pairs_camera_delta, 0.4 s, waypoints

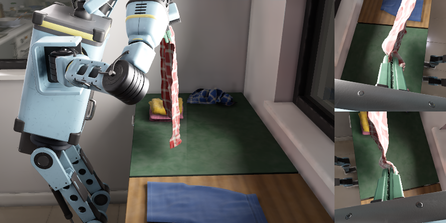R 3 -253 1250, 22 50 84, 96 -29 -7, 2. L -7 -367 1507, 28 93 -23, -95 30 7, 2. Base. Camera 1533, 0 -93 -38

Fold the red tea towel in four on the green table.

R: position x=-48 y=-7 z=-5 rotation rx=-0.4 ry=-0.8 rz=+2.0 grip=-2 | L: position x=-52 y=+0 z=-3 rotation rx=+0.1 ry=-0.4 rz=+1.9 grip=-1 | base forward=+0 left=+0 turn_left=+0.0
